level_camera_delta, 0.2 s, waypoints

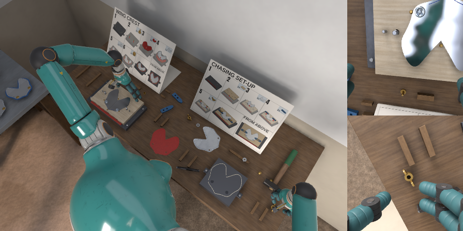R 412 1157 194, 0 100 0, -51 0 86, 34, tips 0 -26 145, 12 25 146, -12 25 146. L -252 1148 746, 10 99 -7, -77 12 62, 126, tips 0 74 146, 12 -70 148, -12 -71 147. Base. Camera 1266, -2 88 47, 100 2 0

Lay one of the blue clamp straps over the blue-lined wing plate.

R500500500500500500499t500500500i500500500m500500500 L500500500500501500499t500500499i500498499m500500500 B501500500
